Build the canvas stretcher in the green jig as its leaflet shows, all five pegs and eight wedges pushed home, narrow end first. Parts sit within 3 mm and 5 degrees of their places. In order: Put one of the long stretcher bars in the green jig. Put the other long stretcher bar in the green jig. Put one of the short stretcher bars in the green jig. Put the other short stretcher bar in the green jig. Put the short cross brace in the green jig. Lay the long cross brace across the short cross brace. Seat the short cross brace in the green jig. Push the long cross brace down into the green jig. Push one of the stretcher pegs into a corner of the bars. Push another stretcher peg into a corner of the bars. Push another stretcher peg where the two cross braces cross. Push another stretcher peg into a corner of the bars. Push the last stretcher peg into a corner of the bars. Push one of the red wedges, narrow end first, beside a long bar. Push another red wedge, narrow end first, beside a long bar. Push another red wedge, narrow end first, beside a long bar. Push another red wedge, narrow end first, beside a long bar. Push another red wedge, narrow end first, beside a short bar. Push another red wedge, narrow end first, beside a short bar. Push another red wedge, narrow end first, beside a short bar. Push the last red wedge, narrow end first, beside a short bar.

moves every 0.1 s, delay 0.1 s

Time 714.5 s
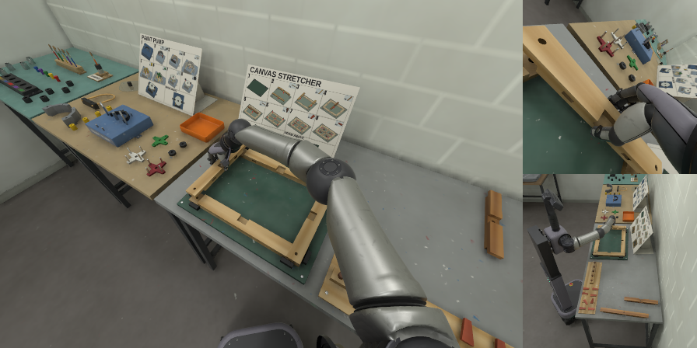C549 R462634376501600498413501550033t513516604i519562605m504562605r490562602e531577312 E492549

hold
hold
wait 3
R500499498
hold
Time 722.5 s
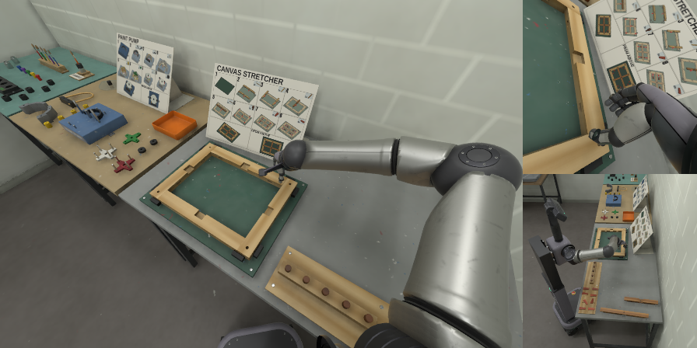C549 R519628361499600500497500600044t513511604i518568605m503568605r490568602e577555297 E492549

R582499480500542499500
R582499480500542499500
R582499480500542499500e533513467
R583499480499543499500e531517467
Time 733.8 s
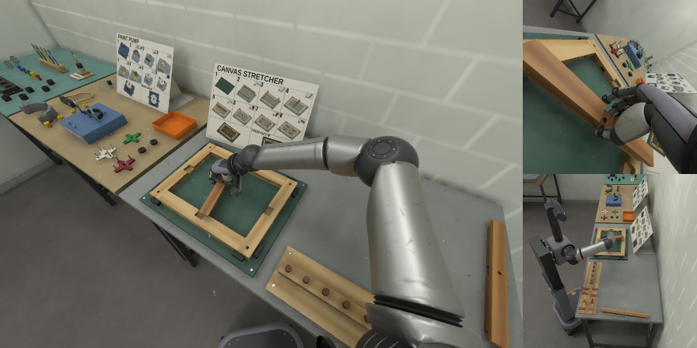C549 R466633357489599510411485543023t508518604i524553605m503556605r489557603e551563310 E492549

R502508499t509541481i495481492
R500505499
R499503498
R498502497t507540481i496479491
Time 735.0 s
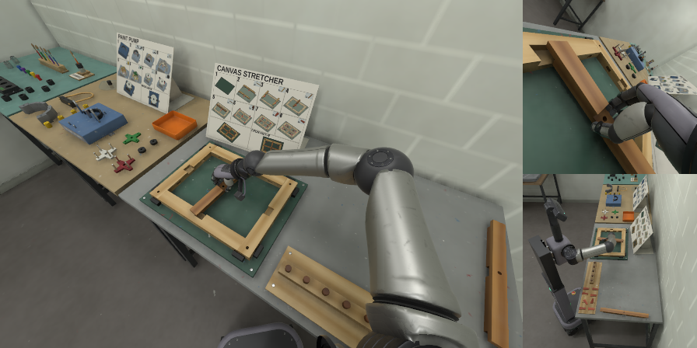C549 R466638357485599508410483541023t516520604i514557605m503555605r489553602e552568311 E492549

R502502497
R503501497t500538481r500497499
R504499497
R504499497
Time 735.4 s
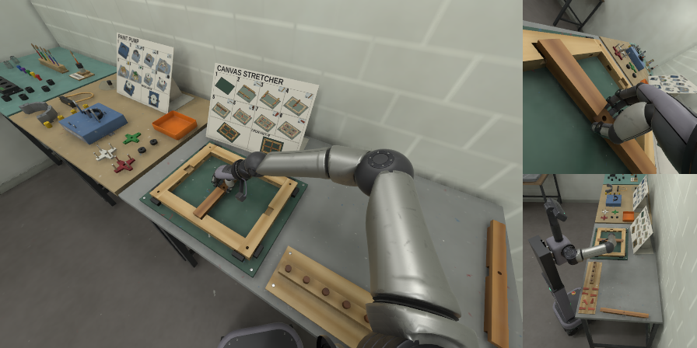C549 R466639356484599507410483541023t515520604i519556605m504555605r489554602e552568310 E492549

R504500497499500499500
R502501498497499495500
R500501499495499492500
R498501499494499491500
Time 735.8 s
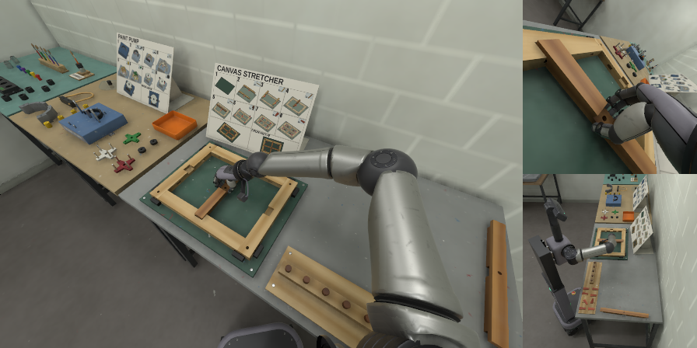C549 R468639356486599506410484541023t514520604i520557605m504556605r489554602e553568310 E492549

R498501499495500492500
R498501499496500494500t500538482r501496499
R498501499497500495500
R498503500
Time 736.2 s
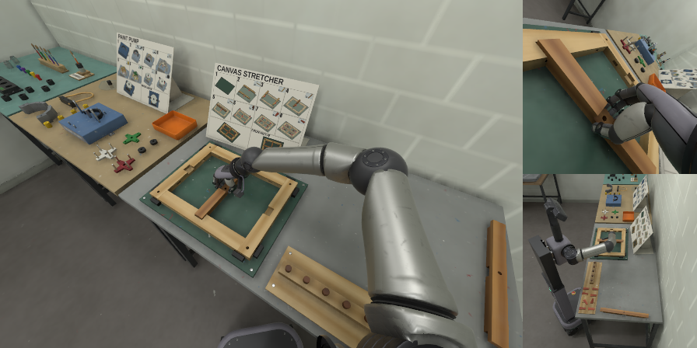C549 R468640356495600500409495542023t514520604i520557605m504555605r489554602e549568311 E492549

R498505499499499498500
R498504500
hold
hold
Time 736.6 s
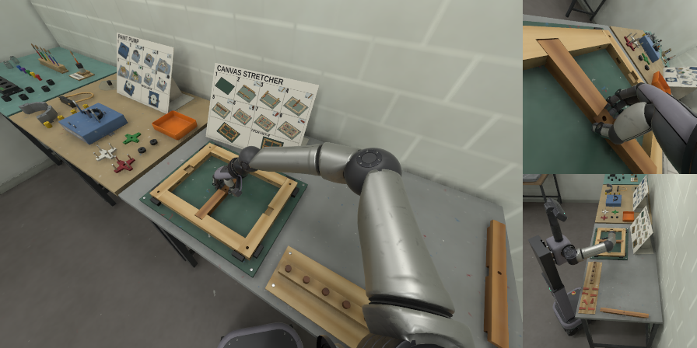C549 R467641356497600499409498542023t514520604i520556605m504555605r490554602e547569311 E492549

R499500499
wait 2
Rt499521494i498487496m500494498r500498500
Rt500499500i500499500m500499500r500499500
Rt500499500i500502500m500502500r500502500
Rt500498500i501503500m500503500r500503500
Rt500498500i501504500m500504500r500505500
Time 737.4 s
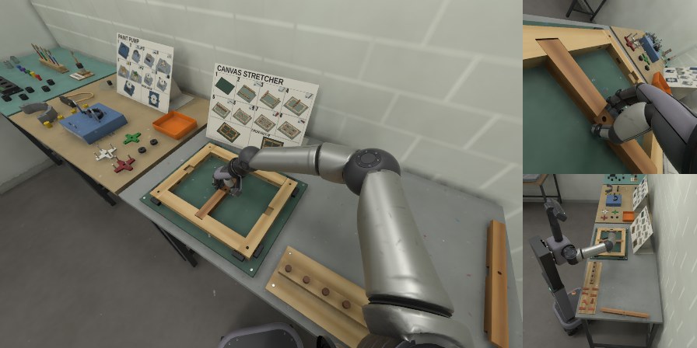C549 R467641356497600499409498541028t515517605i519558605m503557605r489555602e547569311 E492549

Rt499493499i500508500m500508500r500509500
Rt499490499i499509500m500510500r500511500
Rt498491500i498506500
Rt499496500m500504500
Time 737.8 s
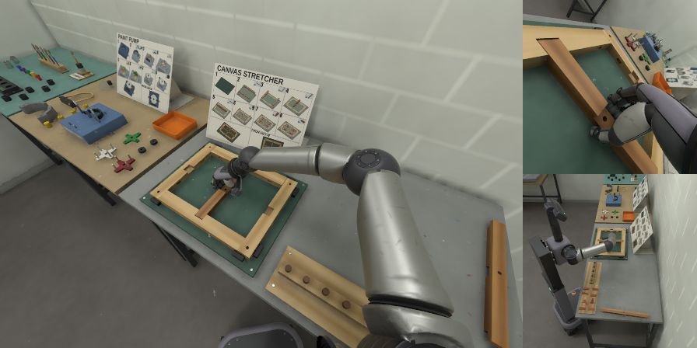C549 R467641356497600499409498541043t514510604i519567605m503566605r489565602e547569311 E492549

Rt499501501
R499497499
R499491499t499503500
R499482499
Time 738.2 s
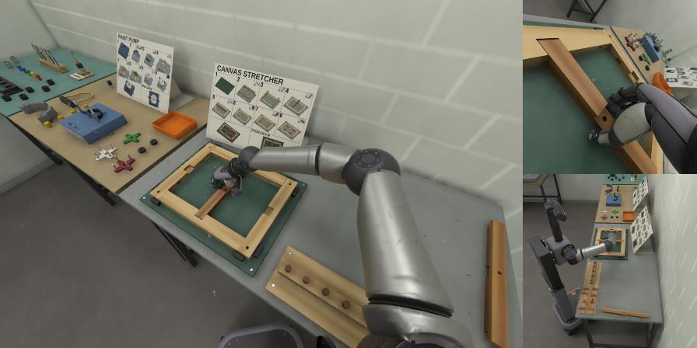C549 R467641356497600499409498541046t513509605i518568605m503568605r489568602e547569311 E492549

R500472499e506488498
R500468499e506487498
R500468499e506485497
R499475499e503489498
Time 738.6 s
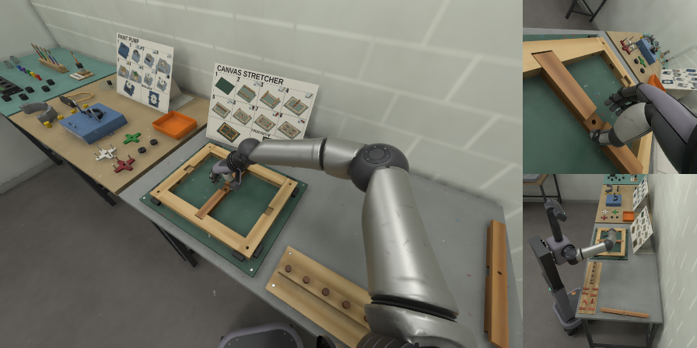C549 R467632356497600499409498541044t512511604i518568605m503568605r489568602e549565311 E492549

Re501493499
R499492499
hold
hold
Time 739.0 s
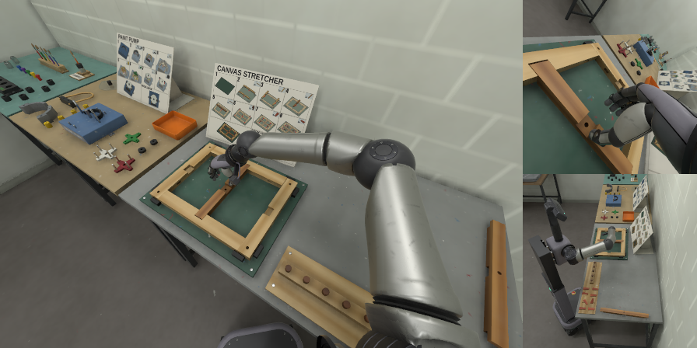C549 R467628356497600499409498541044t512511604i518568605m503568605r489568602e550563310 E492549

hold
E498500
E481499
E452498
E420497
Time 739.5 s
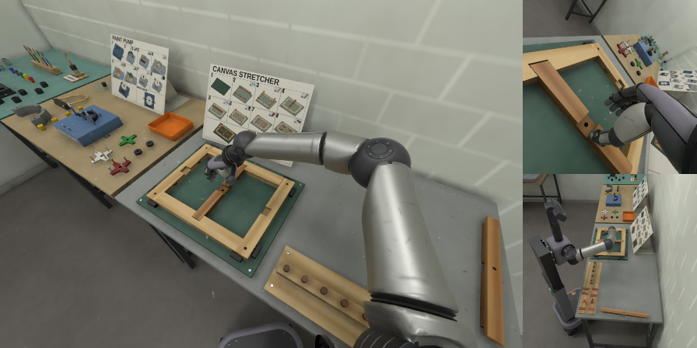C549 R462628355497600499407498538044t512511604i518568605m503568605r489568602e546563312 E489549

E397497
E393497
E409497
E441498
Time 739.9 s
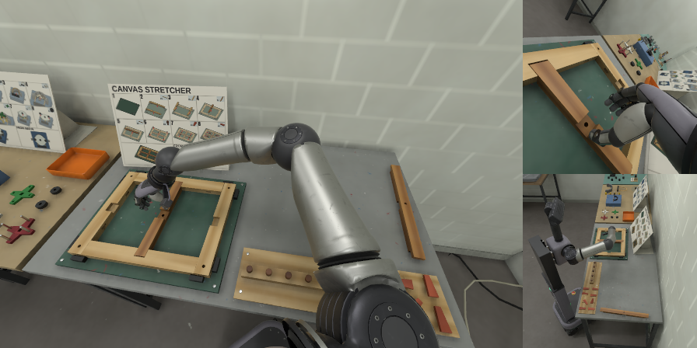C548 R411629325498600498400498492044t512511604i518568605m503568605r489568602e505563325 E463548

hold
hold
hold
hold
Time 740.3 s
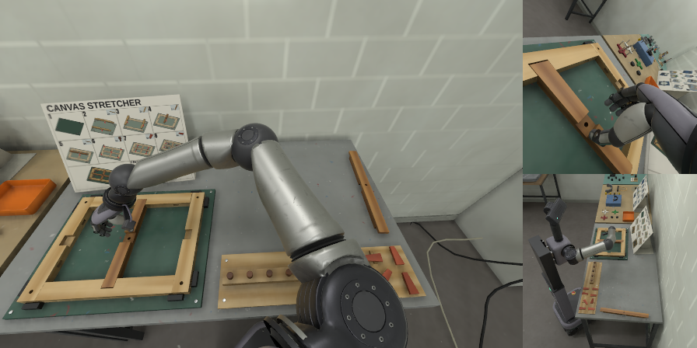C548 R401629315499600497402498482044t512511604i518568605m503568605r489568602e495563325 E457548

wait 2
R506499502501505498500
R514499507502511497500
R528499516503521493500e513469498
R542499524504531490500e518460496
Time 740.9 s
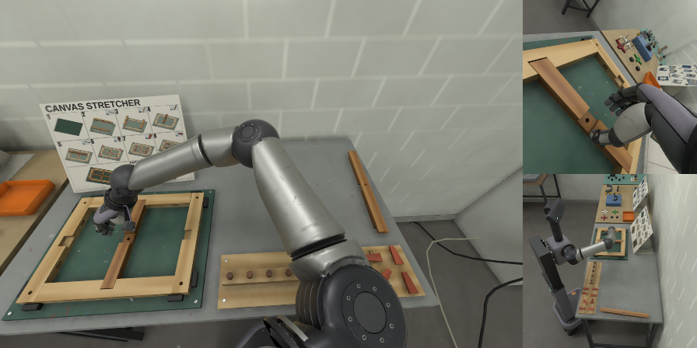C548 R405629317502600499400502491044t512511604i518568605m503568605r489568602e497559325 E457548

R556499532504541488500e523454493
R566498537504548487500e527455492
R573498540503552488500e530463494
R577498541502554489500e533471496
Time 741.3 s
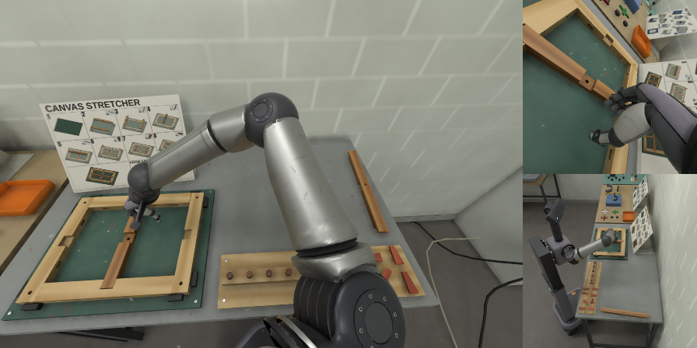C548 R425629329515599499409514538044t512511604i518568605m503568605r489568602e505545323 E457548

R579499540502555491500e535478497
R580499538502555492500e537484498
R582499535502554493500e539488498
R583499533503552495500e540491498
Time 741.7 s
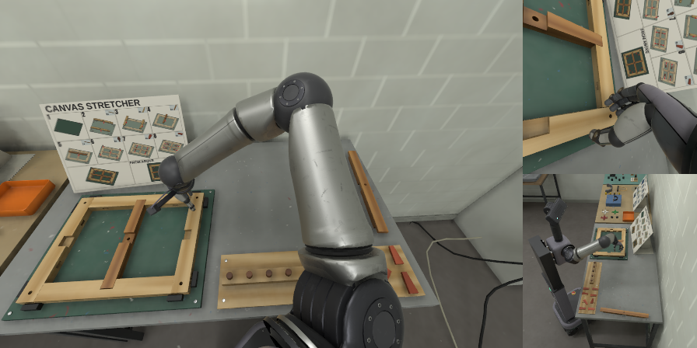C548 R447628340520598491441520578044t512511604i518568605m503568605r489568602e514540323 E457548

R584499531504551496500e543494498
R585499528504550496500e544497497
R586499525505549497500e545500496
R587499522505547497500e546500493
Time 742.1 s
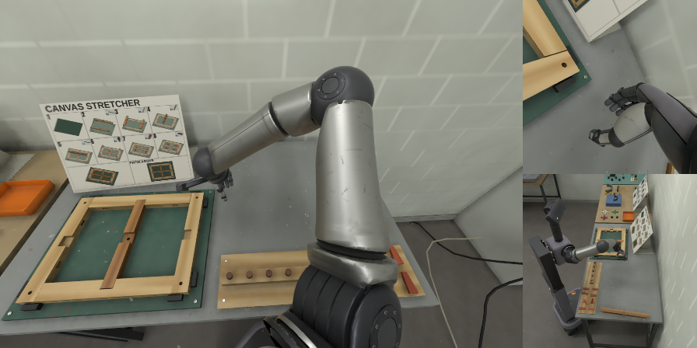C548 R473628350516597484492518598044t512511604i518568605m503568605r489568602e527537322 E457548

R588499519506546497500e547503491
R588499516506544497500e547505489
R589500513506542497500e547505486
R589500510506541497500
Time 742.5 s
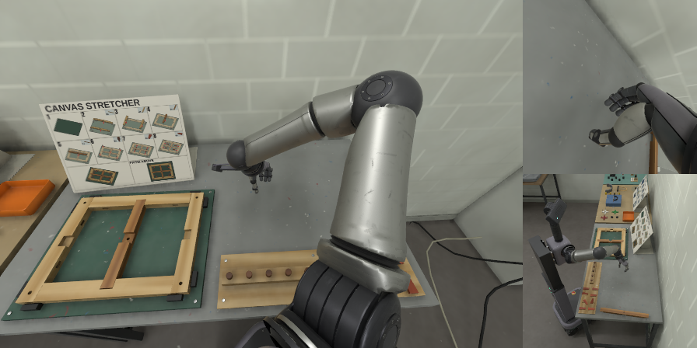C548 R504628357509598484546511588044t512511604i518568605m503568605r489568602e546538318 E457548

R589500508506539496500e525488480
R589500506506538496500e504474479
R589499504506537497500e485465480
R590498503506536497500e474466484
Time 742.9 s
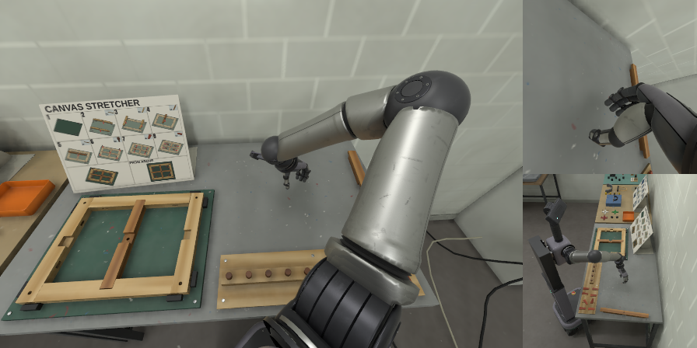C548 R532629359505599487578504563044t512511604i518568605m503568605r489568602e551533312 E457548

R590497501506534498500e469472489
R591496500507533498500e469482496
R590496499507531499500e472491503
R589496498508530499500e478500509
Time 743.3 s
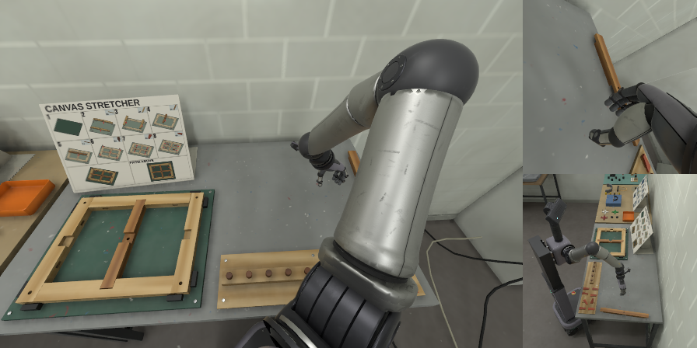C548 R560629360502600491595501530044t512511604i518568605m503568605r489568602e542526309 E457548

R584496497508527500500e486507512
R576496496507524500500e495511512
R559496496506518500500
R542497497504513499500
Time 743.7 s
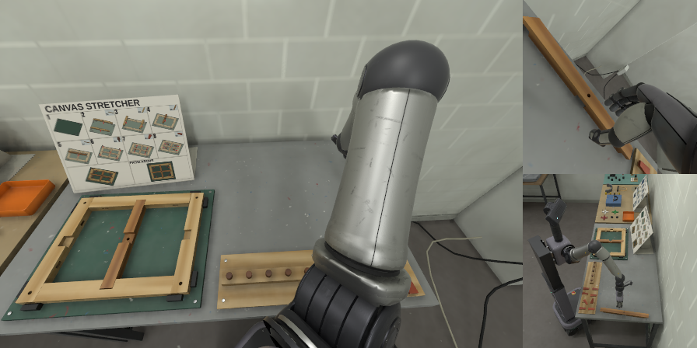C548 R583628359500600497600500505044t512511604i518568605m503568605r489568602e539527312 E457548

R524498497
R511499498
hold
hold
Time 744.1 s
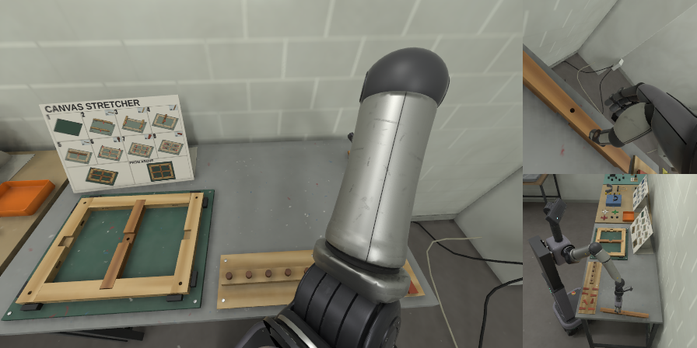C548 R591628359500600500600500497044t512511604i518568605m503568605r489568602e541529313 E457548

hold
R499510500
R499520501500500501500
R499532501
R499538502
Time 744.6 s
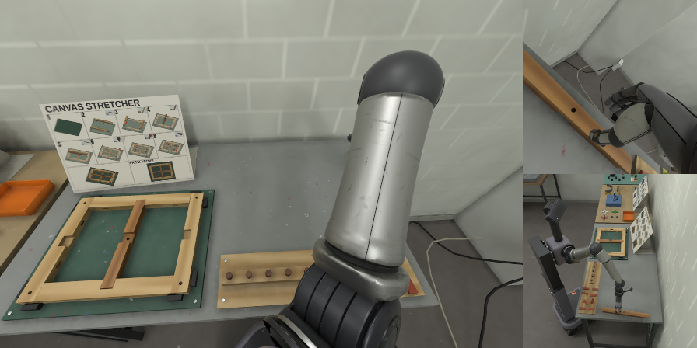C548 R591632359500600500600500497044t512511604i518568605m503568605r489568602e542533316 E457548

R499536501
R499530500e502522513
R499519499
hold
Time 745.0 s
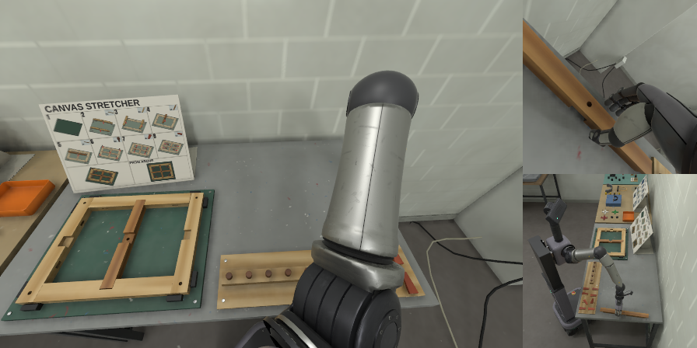C548 R591643359500600500600500497044t512511604i518568605m503568605r489568602e542540321 E457548

hold
hold
hold
Rt500504500i500496500m500496500r500496500
Rt500505500i500495500m500495500r500495500
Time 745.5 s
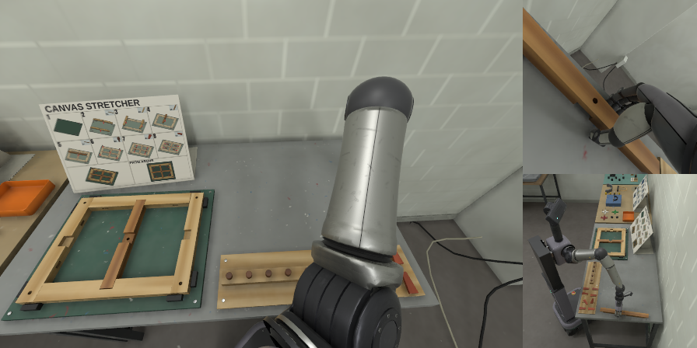C548 R591644359500600500600500497044t512511604i518568605m503568605r489568602e542541321 E457548

Ri500495500m500495500r500495500
Rt500504500i500495500m500495500r500495500
Rt500504500i500495500m500495500r500495500
Rt500504500i500495500m500495500r500495500
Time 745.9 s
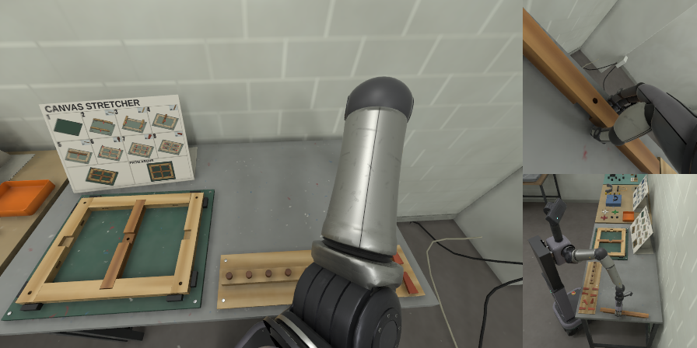C548 R591644359500600500600500497034t512515604i518562605m503562605r489562602e542541321 E457548

Rt500504500i500494500m500495500r500495500
Rt500501500i500494500m500495500r500495500
Rt501507499i500496499m500498499r500495500
Rt502524493i499489496m500495498r500497499
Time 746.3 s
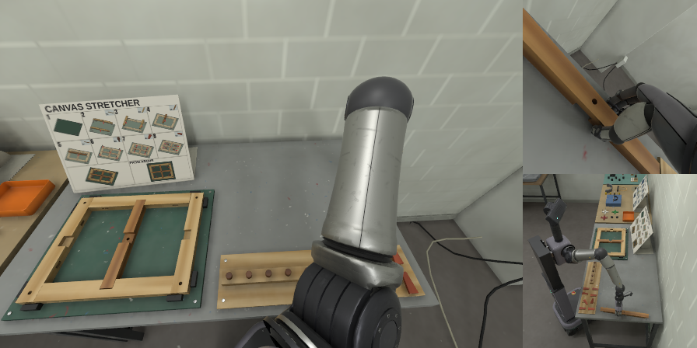C548 R591644359500600500600500497027t512517605i518556606m503557606r489556603e542541321 E457548

Rt504537484i499482492m500492496r500495498
Rt504539482i499480492m500490496r501494498
Rt504538482i499477491m501488495
hold
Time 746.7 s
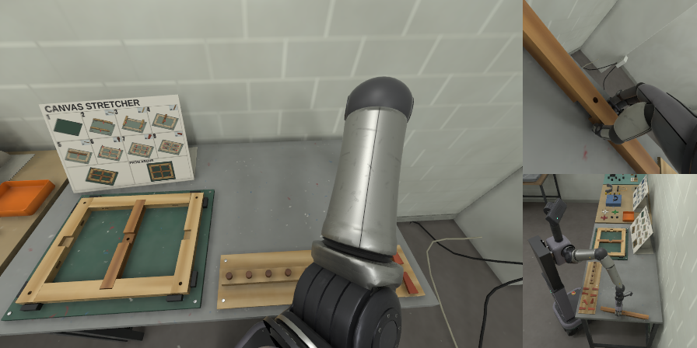C548 R591645359500600500600500497024t513520604i517557605m503557605r489556602e542541321 E457548

hold
R499494499
R499489499
R499479499
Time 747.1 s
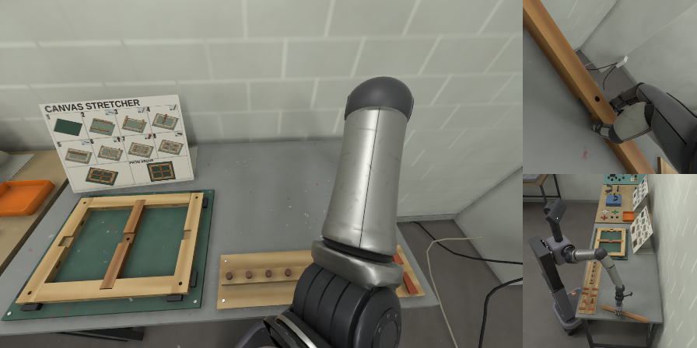C548 R591644359500600500600500497023t515521604i514557605m504556605r490554602e542541321 E457548

R499471499t500537482i503475490m500489496r500496499
R499463499
R500457499
R500460499i497478491r500494498
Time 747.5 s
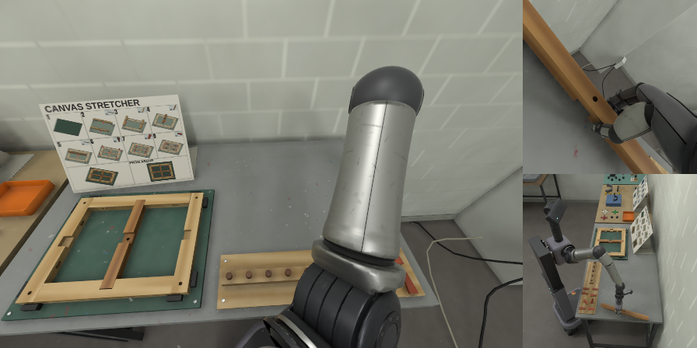C548 R591635359500600500600500497023t514520604i521556605m503556605r490556603e541533316 E457548

R500467499
R499478499e495489492
hold
hold
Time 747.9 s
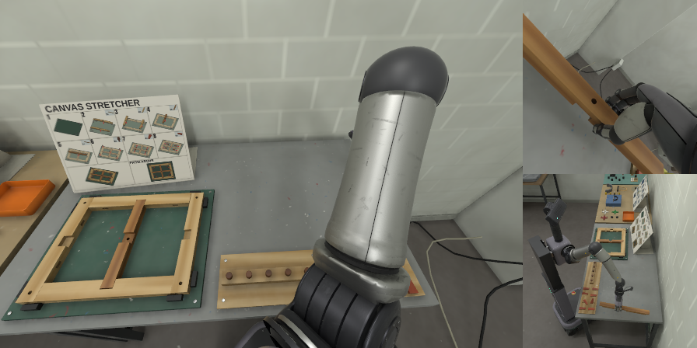C548 R591626359500600500600500497024t512520604i520556605m503556605r489556603e541529313 E457548

hold
hold
hold
R495498501501497500500
R491498502501493500500
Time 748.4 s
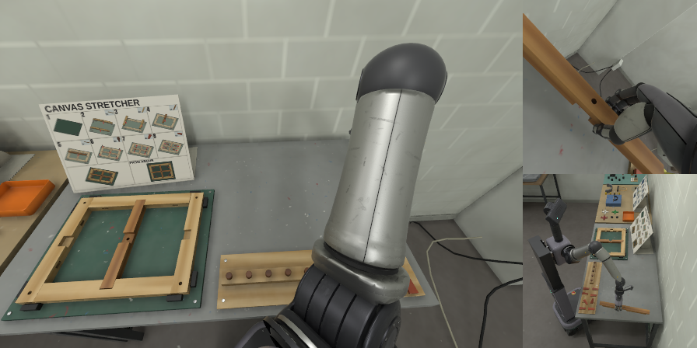C548 R591625359500600500600500497024t512520604i520556605m503556605r489556603e539528313 E457548

R484498504500489501500
R478498506500484501500
R470499508500479502500
R464499510500474502500
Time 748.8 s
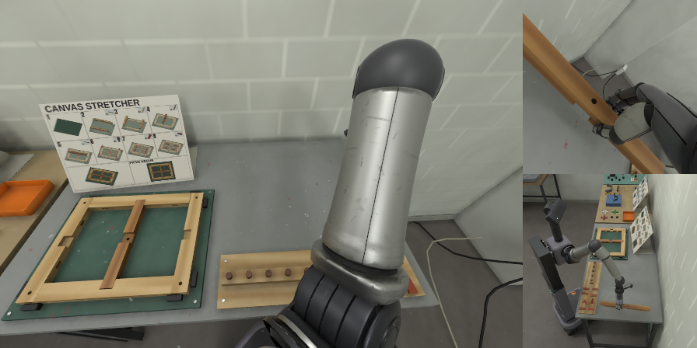C548 R586625361499600500600501510024t512520604i520556605m503556605r489556603e536526312 E457548

R459499511500471502500e488491494
R456499512499469503500e490491494
R455499513499468503500e491492494
R454499513499468503500e492493494
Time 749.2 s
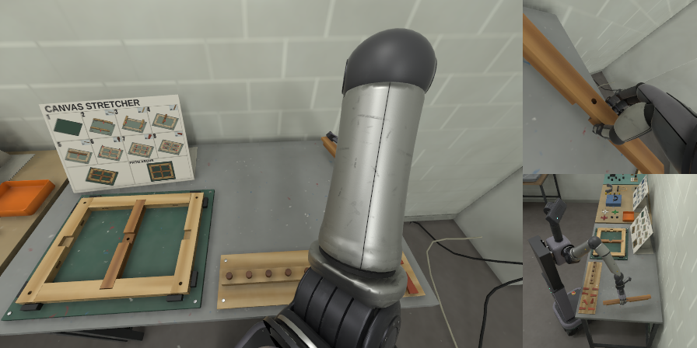C548 R575625364497600499593503536024t512520604i520556605m503556605r489556602e533524310 E457548

R453499512499468503500
R452498512498468503500
R451498511498469502500
R449498512498469502500
